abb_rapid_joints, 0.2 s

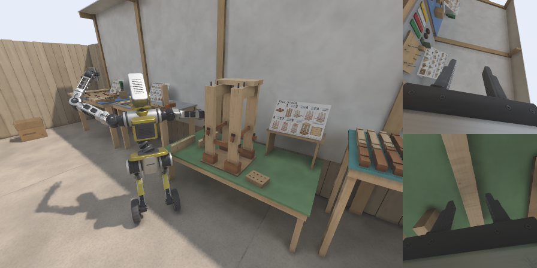R joints 19 82 -38 53 -84 71 26, 294 -684 124, 0 0 -100, -87 -49 0, 59. L joints 138 57 -94 78 -100 41 -66, 574 340 808, 99 -15 6, -5 2 100, 52. Torso joints 169. Base. Camera -1368 16 870, 87 -32 -38, -36 -93 -1
T_ROB_R: MoveAbsJ [18.6,82.2,-38.0,53.0,-84.2,70.5,26.1], vmax, fine, tool0;
T_ROB_R: g_MoveTo 59.0;
T_ROB_L: MoveAbsJ [138.1,56.6,-94.1,78.4,-99.5,41.1,-65.8], vmax, fine, tool0;
T_ROB_L: g_MoveTo 51.9;
Set_torso [169.3];
Set_base [0.0,0.0,0.0];

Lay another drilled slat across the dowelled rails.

T_ROB_R: MoveAbsJ [20.0,76.9,-38.7,47.6,-87.2,68.5,24.0], vmax, fine, tool0;
T_ROB_L: MoveAbsJ [138.1,56.6,-94.1,78.4,-99.6,41.1,-65.7], vmax, fine, tool0;
